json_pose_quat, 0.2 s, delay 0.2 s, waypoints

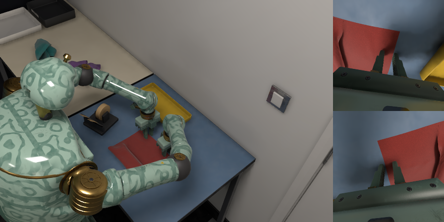R 539 -57 15, -4 9 -100, -100 -1 4, 22. L 533 74 15, -4 -12 -99, 100 2 -4, 22. Base. Camera -96 -734 1282, 46 51 -73, 78 -63 5
{"right": {"position": [0.539, -0.057, 0.015], "rotation": [0.017, -0.708, 0.704, 0.045], "gripper": 0.022}, "left": {"position": [0.533, 0.074, 0.015], "rotation": [0.028, 0.699, 0.712, -0.057], "gripper": 0.022}, "base": [0.000, 0.000, 0.000]}

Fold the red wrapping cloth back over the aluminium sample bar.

{"right": {"position": [0.540, -0.057, 0.016], "rotation": [0.018, -0.708, 0.705, 0.044]}, "left": {"position": [0.533, 0.074, 0.016], "rotation": [0.024, 0.699, 0.712, -0.058]}}
